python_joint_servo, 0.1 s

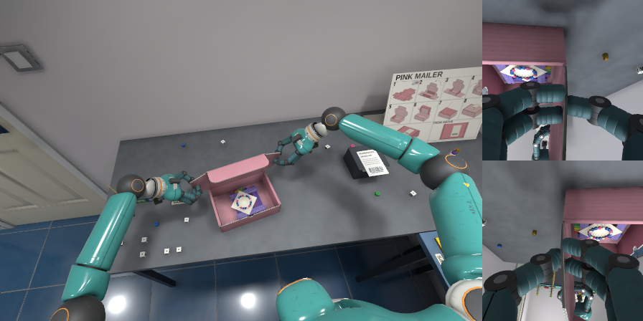R joints 71 58 -57 76 114 -61 -156, 583 -159 146, 15 66 -74, -99 9 -12, 0, tips 0 -7 145, 12 7 146, -12 8 146. L joints 68 53 -52 73 110 -63 -155, 586 142 132, 14 -67 -73, 99 8 11, 0, tips 0 10 128, 12 -5 129, -12 -6 130. Torso joints 478. Base. Camera 166 102 848, 54 -16 -83, -35 -93 -5
right.servo_j([1.236, 1.009, -0.996, 1.328, 1.996, -1.057, -2.719])
right.gripper.move(0.000)
right.move_thumb(0.000, -0.007, 0.145)
right.move_index(0.012, 0.007, 0.146)
right.move_middle(-0.012, 0.008, 0.146)
left.servo_j([1.189, 0.925, -0.909, 1.281, 1.917, -1.102, -2.709])
left.gripper.move(0.000)
left.move_thumb(0.000, 0.010, 0.128)
left.move_index(0.012, -0.005, 0.129)
left.move_middle(-0.012, -0.006, 0.130)
torso.move(0.478)
base.move(0.000, 0.000, 0.000)

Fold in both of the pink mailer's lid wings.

right.servo_j([1.218, 1.099, -1.055, 1.505, 1.926, -0.869, -2.477])
right.move_thumb(0.000, 0.019, 0.129)
right.move_index(0.012, -0.015, 0.135)
right.move_middle(-0.012, -0.011, 0.136)
left.servo_j([1.150, 1.005, -0.936, 1.461, 1.822, -0.939, -2.451])
left.move_thumb(0.000, -0.005, 0.119)
left.move_index(0.012, 0.007, 0.122)
left.move_middle(-0.012, 0.006, 0.122)
